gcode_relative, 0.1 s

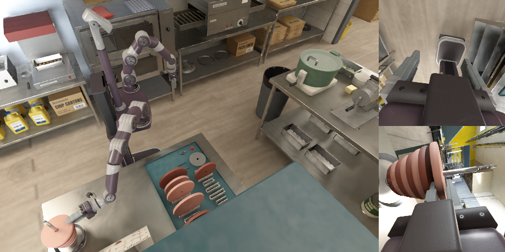R -428 -709 201, -95 -29 -7, -7 -2 100, 22. L 396 186 230, 0 0 -100, 0 -100 0, 94. Base. Camera 18 -1301 1398, 22 63 -75, 94 -33 0

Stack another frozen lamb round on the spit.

T1 G91 G1 X11.4 Y3.0 Z0.8 A0.0 B0.0 C0.0 S21.8
